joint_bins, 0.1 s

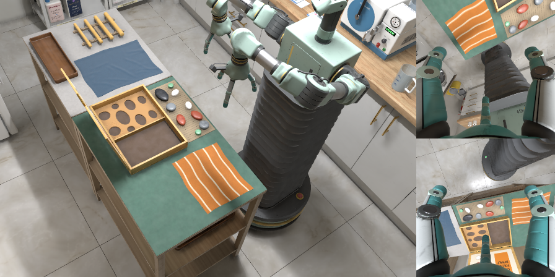R joints 125 66 -93 126 -99 135 152, 285 -303 428, -21 6 -98, 70 71 -11, 142, tips 0 -82 147, 71 41 147, -71 41 147. L joints 118 6 -87 81 -106 123 -55, 451 -40 478, 0 0 -100, 0 -100 0, 142, tips 0 82 147, 71 -41 147, -71 -41 147. Torso joints 497. Base. Camera 1243 679 1604, -41 -42 -81, -79 60 9

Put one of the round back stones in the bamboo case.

128 128 128 128 128 128 128 255 128 128 128 128 128 128 128 128 128 128 128 128 127 128 128 128 255 128 128 128 128 128 128 128 128 128 128 129 122 130
